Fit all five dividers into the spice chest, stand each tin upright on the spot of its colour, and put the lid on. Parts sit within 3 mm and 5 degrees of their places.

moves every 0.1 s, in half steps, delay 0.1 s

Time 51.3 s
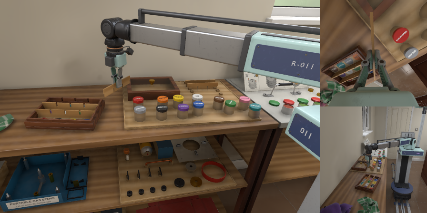C529 R454592460501600501590500456004e475535446

R352502447500466500500
R352500447500466500500
R352500447500466500500
R352500450500466500500
R352500450501466502500
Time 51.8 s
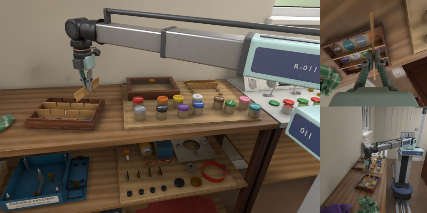C529 R425592450501600501597499477004e447535439

R356502449501466502500
R364506453500468500500
R385518459500474500500
R411528469500480500500
R445536480
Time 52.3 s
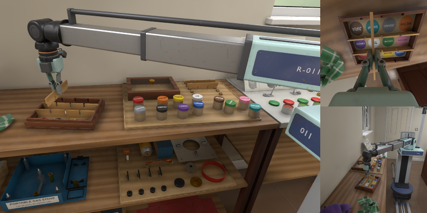C529 R402594442501600501600499496004e427536433

R473536489
R489532496
R496526498498498501500
R500518500
hold
